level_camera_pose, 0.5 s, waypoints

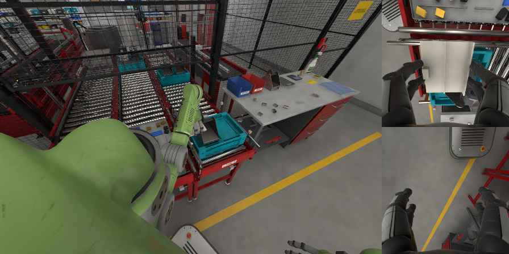R 433 673 -45, 0 100 0, -73 0 68, 126, tips 18 -74 147, 18 74 147, -18 74 147, -18 -74 147. L 25 569 552, 7 100 7, -38 -4 92, 87, tips 18 52 147, 18 -51 146, -18 -51 147, -18 52 147. Base. Head 43 46. Camera 844, 0 72 70, 100 0 0
R608668239500600500427500568126t500500500i500500500m500500500r500500500 L506642388507600507462496592087t500500500i500500500m500500500r500500500 B500500500 E500500

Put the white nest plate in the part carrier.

L536654390511599510462495592072t500493500i500513500m500514500r500485500
